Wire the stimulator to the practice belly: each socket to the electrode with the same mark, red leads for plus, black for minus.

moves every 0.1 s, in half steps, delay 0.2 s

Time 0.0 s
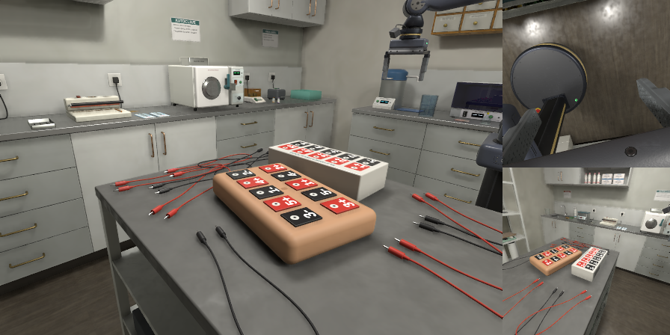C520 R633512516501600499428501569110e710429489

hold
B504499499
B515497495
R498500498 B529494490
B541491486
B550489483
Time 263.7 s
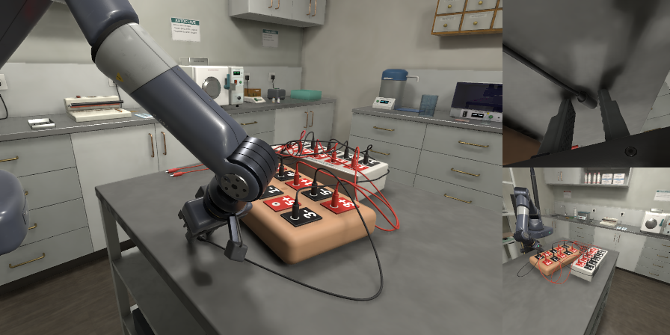C520 R473580371459576550423500437028e441472350

hold
hold
R500502500
hold
hold
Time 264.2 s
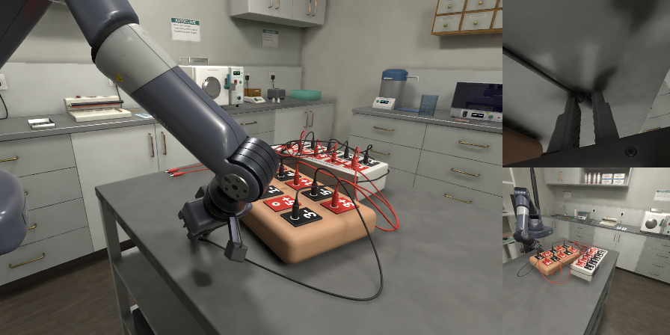C520 R473580371459576550423499437011e441472350

hold
hold
R502480502
R506452505
R509424507
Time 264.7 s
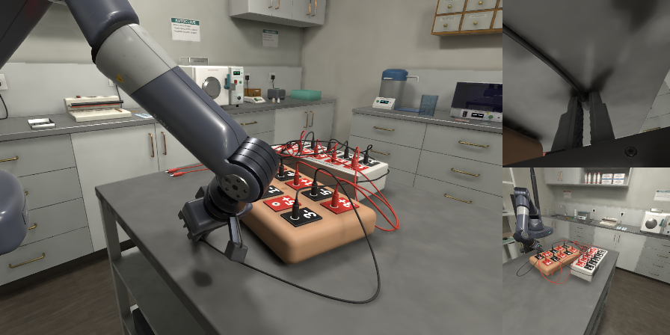C520 R473580371459576550423500437010e441471350

R511406507498498496500
R511400507495492488500
R509400509492488477500
R509402509490486473500
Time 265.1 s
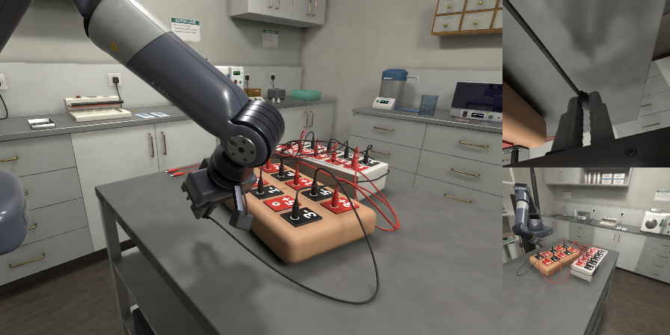C520 R476563372460578548423501436010e433460353

R509402509490484473500
R509402507490484473500
R509400509489484471500
R513404513489484471500
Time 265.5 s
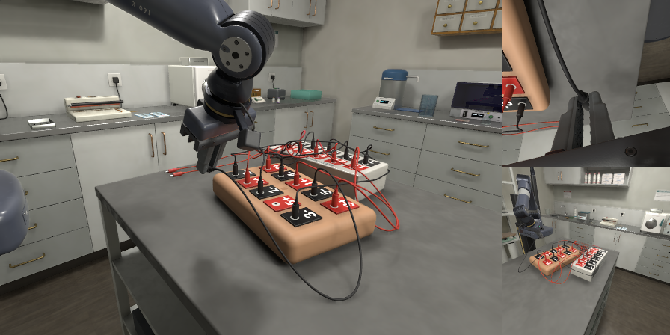C520 R478542374472588539432511427010e419446358

R516408524491486471500
R525418538490486473500
R531430557488484473500
R536456573491484471500
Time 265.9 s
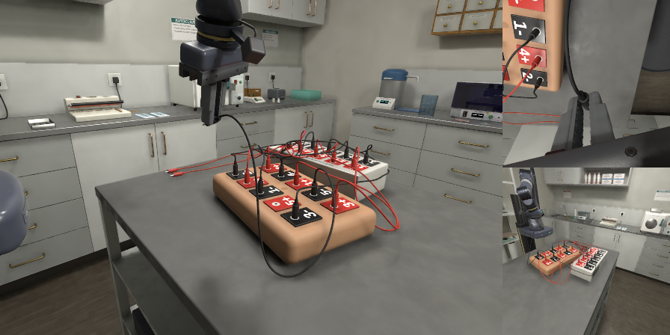C520 R482521378489595529445518419010e407438362

R539474584491486471500
R540492588491486471500
R540504590491484471500
R540508590491484471500
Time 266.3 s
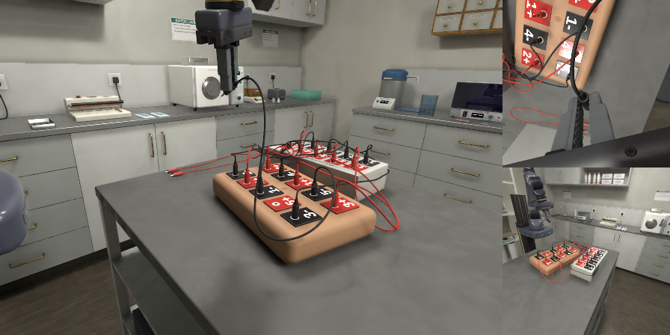C520 R490512395507598520459521411010e405437370

R538508590491486471500
R538508590491486471500
R540508590491484469500
R540510588491484471500
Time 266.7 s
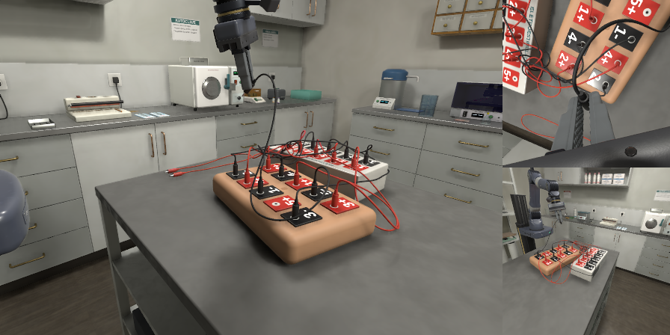C520 R499514415525596514474521406010e407439379

R540508588491486471500
R540510588491486471500
R542512588489484469500
R547516584489484471500
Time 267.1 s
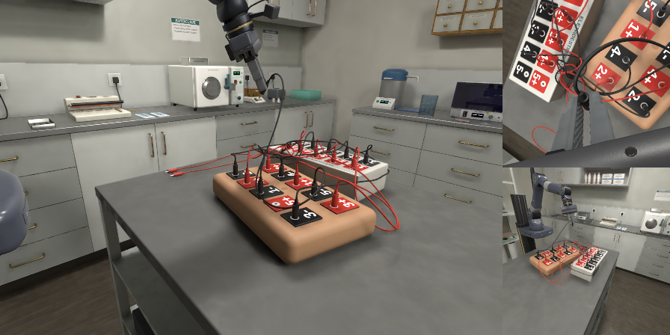C520 R508517435544589511490517402010e411445389

R549518581491486471500
R551524577491486471500
R554528575491484471500
R556534573491484469500
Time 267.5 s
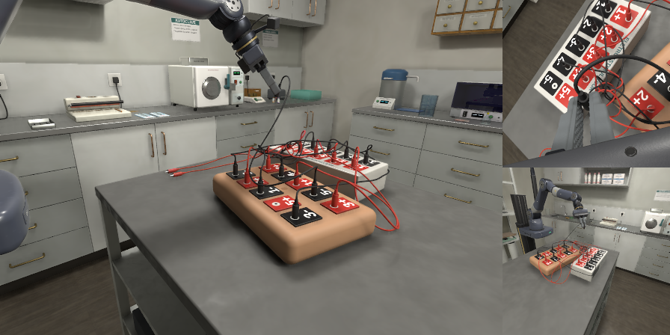C520 R519521454561578510504510401010e417455401

R558540569491486471500
R555548563494490481500
R551556555
R538572542
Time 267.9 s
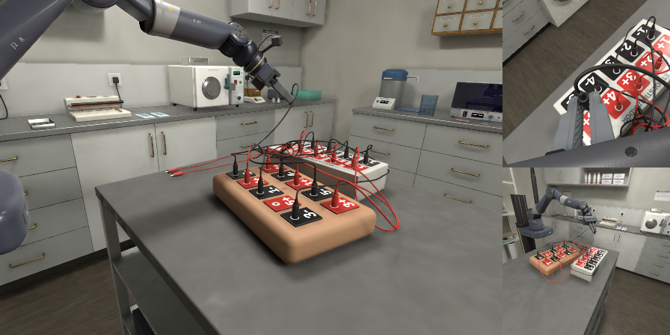C520 R531530470575565512516500401010e425473412

R524584526
R511576511
R504556502
R500530498
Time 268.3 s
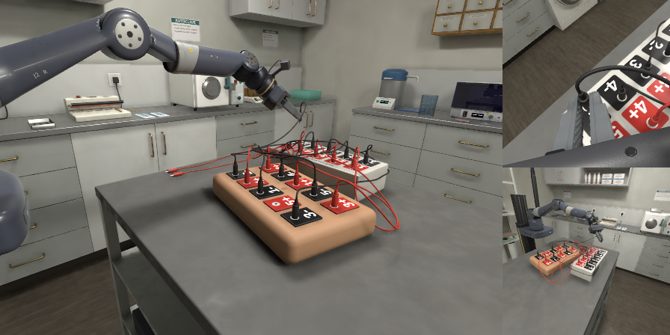C520 R538546479575564513517499401010e430492418

hold
hold
hold
R498498498
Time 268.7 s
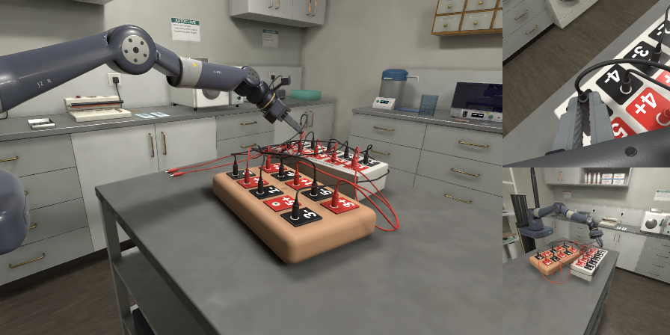C520 R539552479576564513517500401010e431495418

hold
R498498496
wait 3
R496514498
R492528499
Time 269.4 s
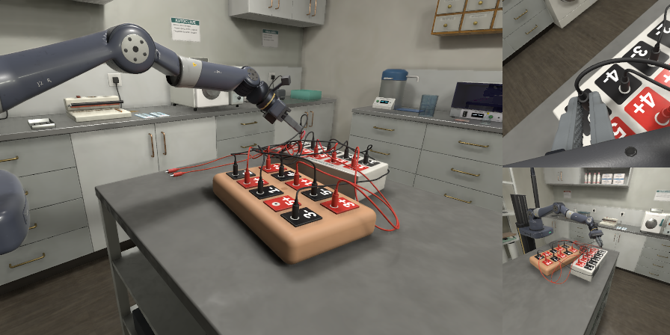C520 R539552479576564513517500401010e431494418

R492526499
R496514498
R498506498
R500508498
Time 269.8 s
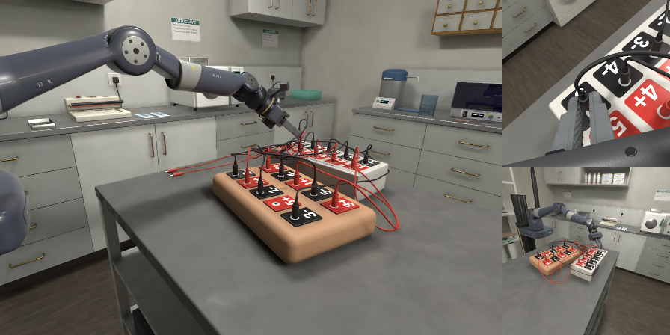C520 R538557479576564513517500401010e431495419

R500510498
R498514498
hold
R498508498
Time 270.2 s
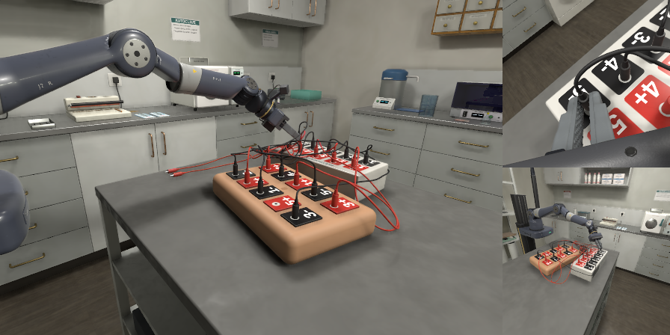C520 R538559479576564513517500401010e431497419

hold
hold
R498512498
R498520498
R498528498
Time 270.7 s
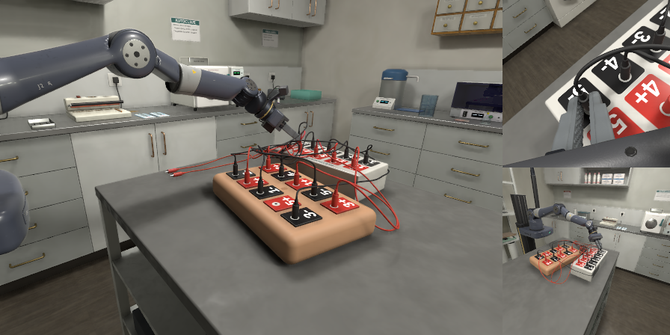C520 R538559479576564513517500401010e431497419

R496534498
R496534498
R496532498
hold
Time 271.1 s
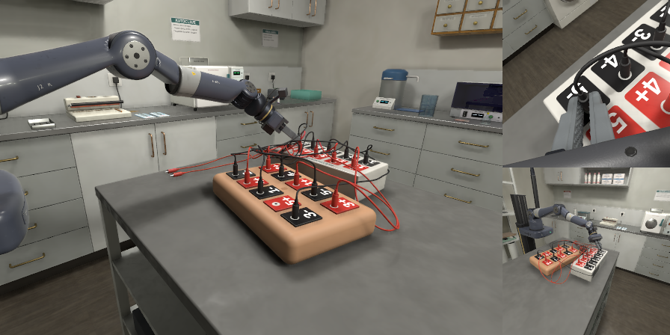C520 R538561479577562513517500401010e431498419

hold
R496512498
R496502498
R496496498
R496494498
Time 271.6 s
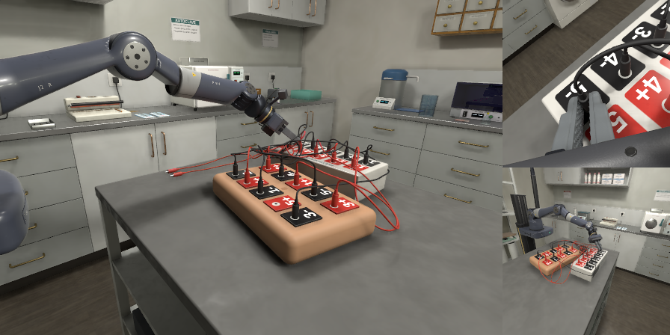C520 R538561479576563513517500401010e431498419

hold
hold
R494494497500500500518
hold
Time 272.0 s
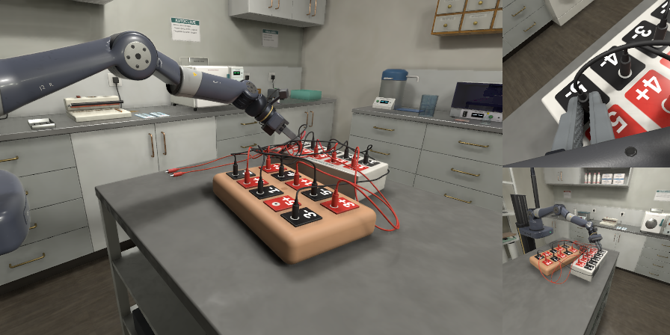C520 R538561479576564513517500401010e431497419

hold
R500498498
R492492497
R478480494
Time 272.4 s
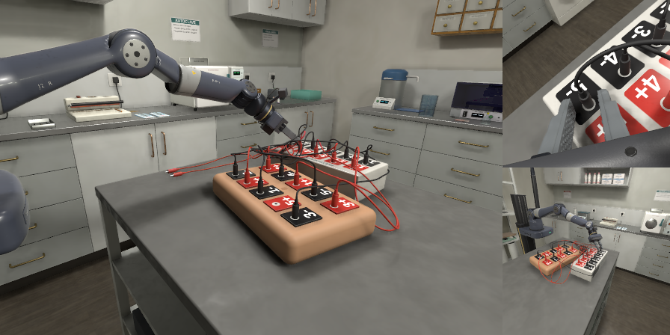C520 R537561479576564513517500401028e431497419

R461470490
R443470485
R431474484497500510503
R425480481494498524500
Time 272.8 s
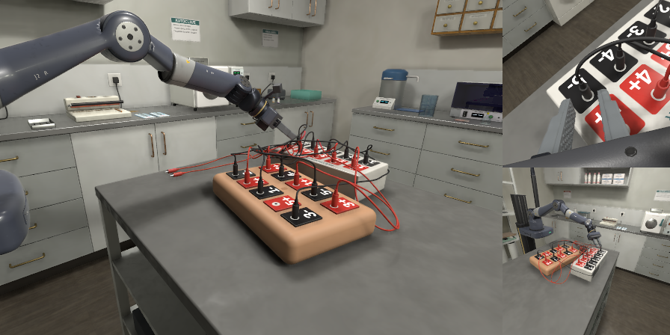C520 R529556477576564513517500401028e427483418

R422486479491496533500
R422490479489494537500
R420494479488494539500
R422498479489494537500
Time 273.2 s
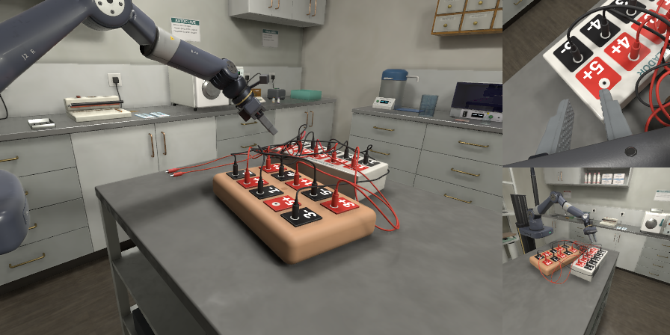C520 R511552473557581510521497402031e420470415

R422498479489494537500
R420496479488494539500
R422496479489494537500
R424496479489494537500
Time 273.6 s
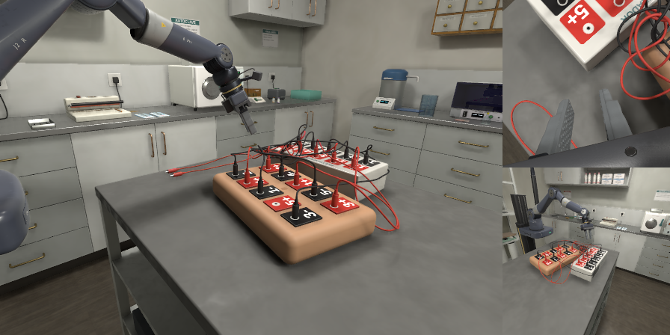C520 R496552469536593505525495403031e417464412

R422498479486494539500
R424496479489494537500
R422498479489494537500
R424500479489494537500
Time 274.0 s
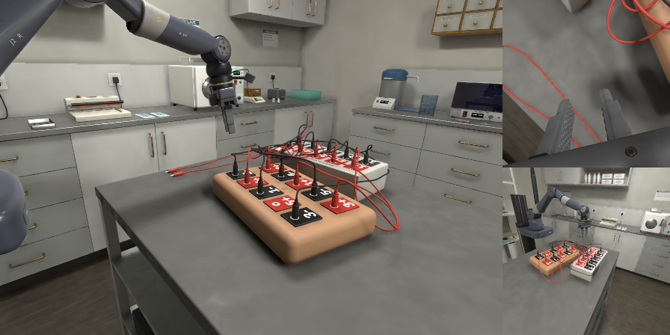C520 R479551464510599497530494405031e415462411

R423506481488496539500
R425512481488496539500
R433524482489494537500
R441540483489494537500
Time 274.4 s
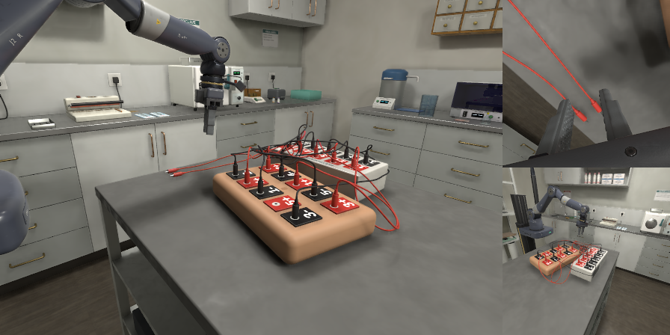C520 R463552460483598488535495406031e416463412

R459556488489494537500
R479566492489494537500
R492564495489496535500
R498552498489496535500
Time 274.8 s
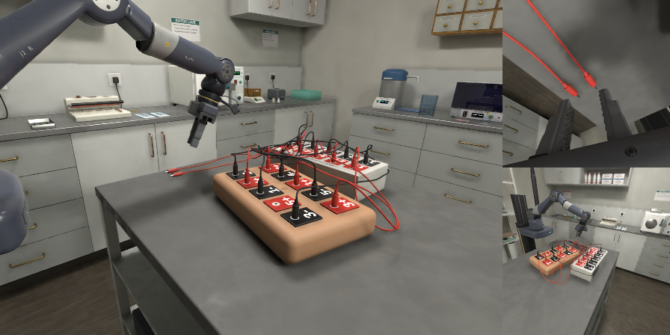C520 R453566458454586478541498409031e422476417

R500532498492496527500
R500514498497498514500
hold
hold
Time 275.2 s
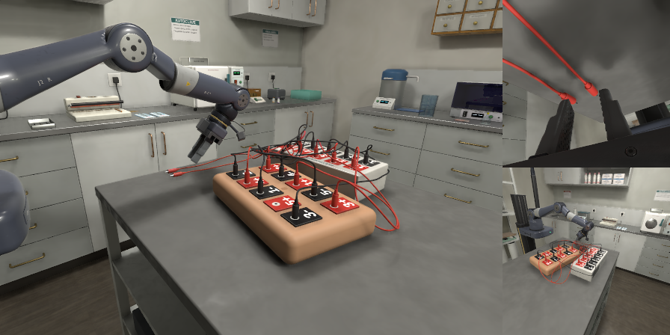C520 R454572458442577472543500410031e429495421

hold
R477504486500502500500
R456510474500504500500
R454514472500504498500
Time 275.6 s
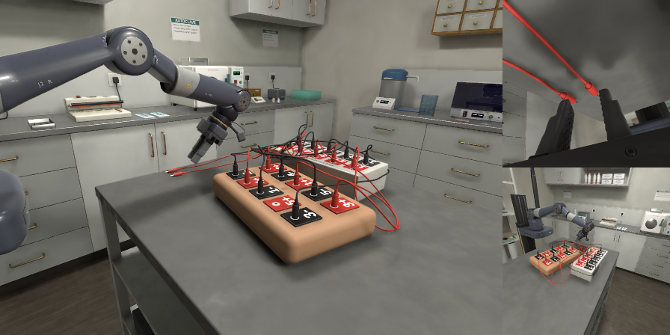C520 R452572457441576473542500409031e428492420

R466520479500504498500
R477526486
R487530491
R494526495
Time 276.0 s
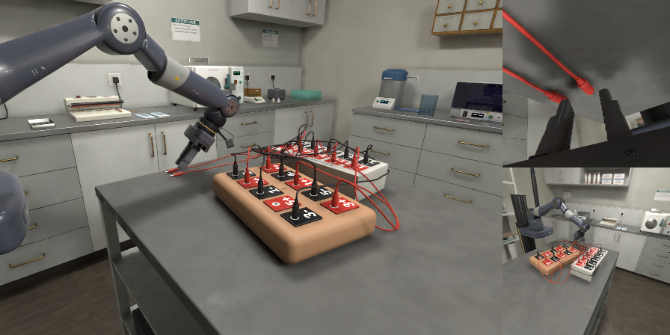C520 R444577452441577474540500408031e426485419

R498516498
hold
R500502498
R500502498500500500469
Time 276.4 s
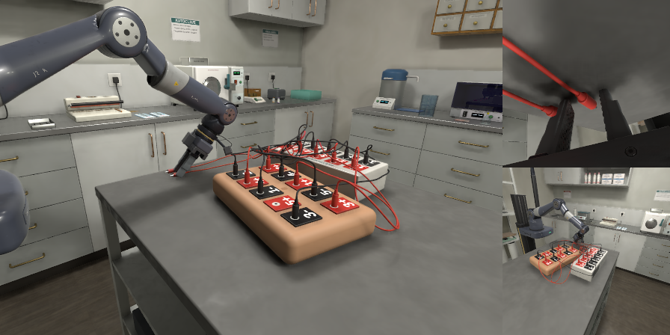C520 R443581452441577474540500408031e426486420

hold
hold
hold
hold
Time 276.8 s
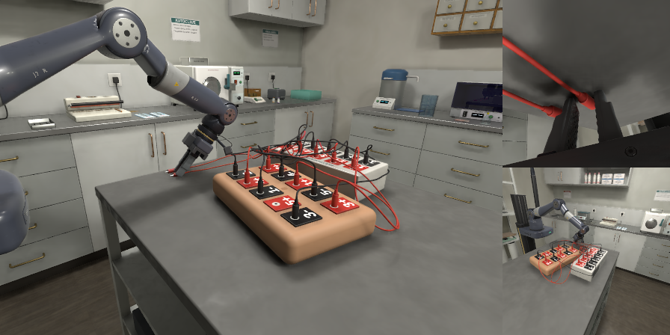C520 R443581452441577474540500408011e426487420

hold
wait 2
R498478496
R498452496
R498422496505492492500
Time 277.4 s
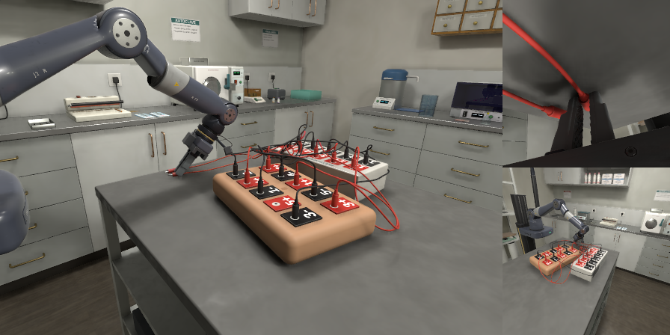C520 R443580452441577474540500408010e426486419

R498406496507484485500
R496398498510486479500
R496400496512490475500
R503400490514492475500
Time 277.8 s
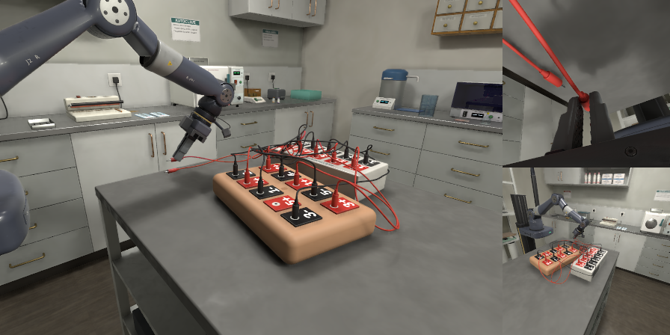C520 R443563452450582474546500411010e418469415

R512402483514494475500
R525412470514496475500
R536426453514496475500
R550446438516496475500
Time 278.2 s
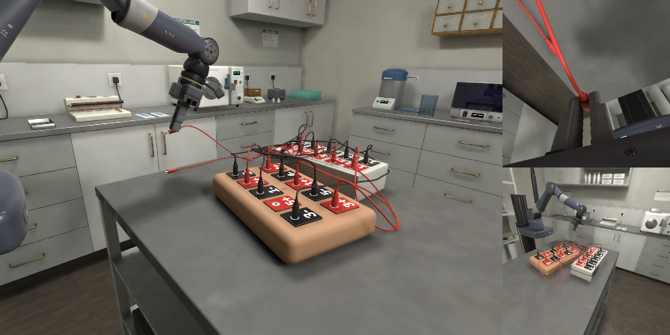C520 R445542449468593481551500414010e407450404

R559466429516496473500
R565486423514498473500
R567496422514498473500
R565500423516498475500
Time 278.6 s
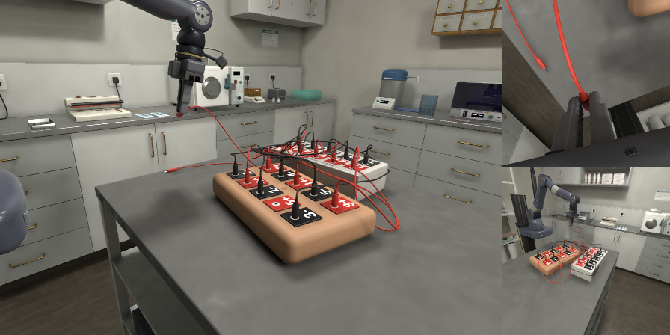C520 R456532436487599492553500415010e402440391

R565500423516498475500
R567502422516498473500
R567502424514498473500
R567500424514500473500
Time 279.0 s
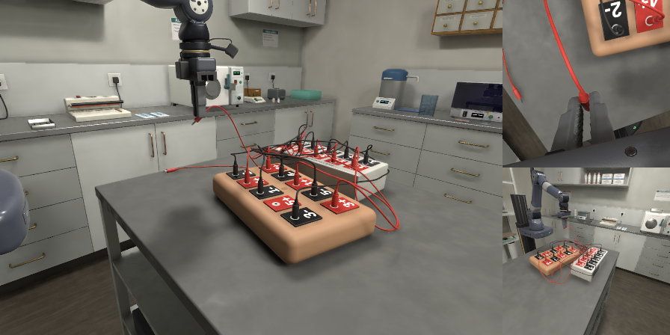C520 R471532419506600505555501416010e400436380

R565500425516500475500
R565502423516498475500
R567502424516498473500
R567504424516500473500
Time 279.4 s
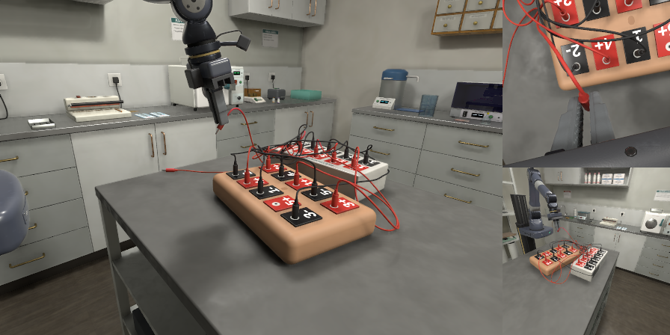C520 R486533402524596517555501417010e401435371

R565508425516500475500
R565520429516500475500
R560534435516498475500
R544556454516498475500
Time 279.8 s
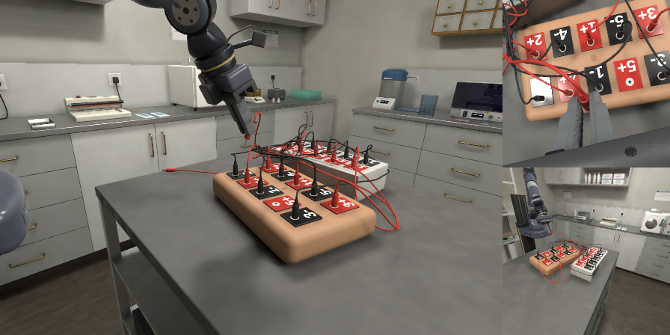C520 R501535386542586529556501417010e407438363

R529572470516500475500
R513572487514500475500
R504560496514500475500
R502536500512500481500
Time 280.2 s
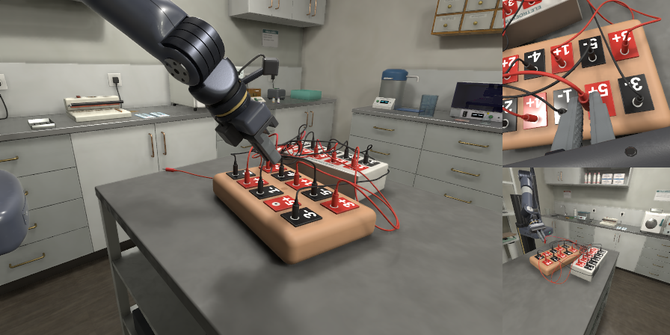C520 R510548377556573539556501417010e419445358

hold
hold
R498498502
hold
